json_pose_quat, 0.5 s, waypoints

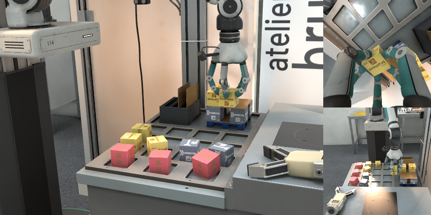R 634 189 139, 1 0 -100, 1 100 0, 46, tips 0 -32 147, 30 -10 146, 17 25 145, -17 26 146, -29 -10 146. Base. Camera 978 -974 446, -43 86 -28, 90 43 -4
{"arm": {"position": [0.634, 0.189, 0.139], "rotation": [0.004, 0.006, 1.000, 0.000], "gripper": 0.046, "thumb": [0.000, -0.032, 0.147], "index": [0.030, -0.010, 0.146], "middle": [0.017, 0.025, 0.145], "ring": [-0.017, 0.026, 0.146], "little": [-0.029, -0.010, 0.146]}, "base": [0.000, 0.000, 0.000]}

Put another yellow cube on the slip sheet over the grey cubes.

{"arm": {"position": [0.647, 0.256, 0.128], "rotation": [0.006, -0.019, 1.000, 0.002], "gripper": 0.031, "thumb": [0.000, -0.024, 0.143], "index": [0.018, -0.007, 0.141], "middle": [0.017, 0.016, 0.143], "ring": [-0.016, 0.016, 0.142], "little": [-0.017, -0.007, 0.141]}}
